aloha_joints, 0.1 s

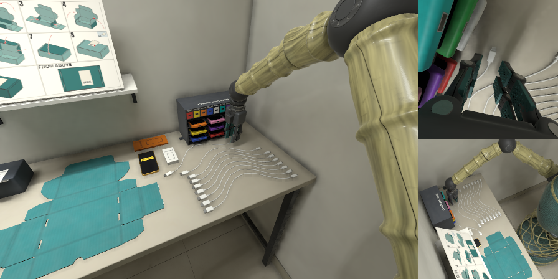R joints 131 3 19 79 -18 -50 70, 890 -83 46, 6 5 -100, -75 -66 -8, 32. Torso joints 484. Base. Camera 139 3 531, 83 3 -56, 3 -100 0
[2.280, 0.052, 0.327, 1.383, -0.313, -0.879, 1.214, 0.28, 0.484, 0.000, 0.000, 0.000]

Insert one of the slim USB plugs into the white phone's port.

[2.265, 0.044, 0.321, 1.384, -0.309, -0.861, 1.223, 0.20, 0.484, 0.000, 0.000, 0.000]
